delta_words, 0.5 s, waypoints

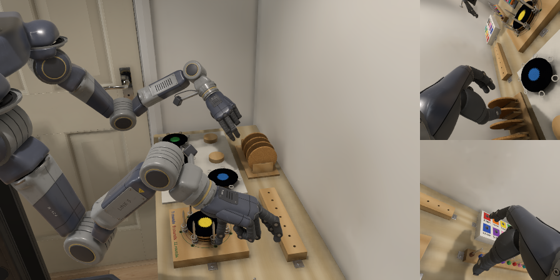R 61 526 509, 20 98 -2, 98 -21 -7, 96, tips 15 -12 123, 24 104 125, 6 106 126, -10 41 66, -21 39 60. L 58 552 985, 50 87 -3, -23 17 96, 37, tips 15 -20 125, 24 -71 126, 6 -72 125, -10 -40 66, -22 -39 60. Base. Camera 704, -1 50 86, 100 3 0

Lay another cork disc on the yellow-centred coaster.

R right 0t500500500i500501499m500500500r500500500l500500500 L right 19 down 5 away 56 tipaway 2 cw 9 tipright 6 close 17t500491500i500507500m500509500r500500499l501500499 B500500500
